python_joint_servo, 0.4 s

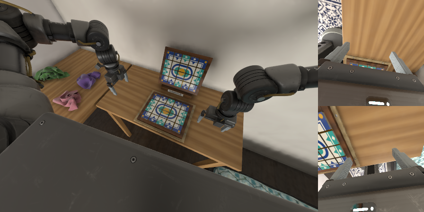R joints 104 21 -116 128 -65 -3 19, 398 -158 905, 0 0 -100, -9 -100 0, 110. L joints 109 54 -120 112 -72 5 50, 466 390 926, 0 0 -100, 99 -10 0, 110. Torso joints 721. Base. Camera 116 23 1411, 51 17 -84, 33 -95 0
right.servo_j([1.816, 0.364, -2.032, 2.243, -1.135, -0.047, 0.339])
right.gripper.move(0.110)
left.servo_j([1.895, 0.945, -2.089, 1.958, -1.264, 0.081, 0.876])
left.gripper.move(0.110)
torso.move(0.721)
base.move(0.000, 0.000, 0.000)

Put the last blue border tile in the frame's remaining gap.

right.servo_j([1.874, 0.507, -2.039, 2.275, -1.161, 0.003, 0.229])
left.servo_j([1.895, 0.944, -2.089, 1.956, -1.264, 0.081, 0.875])
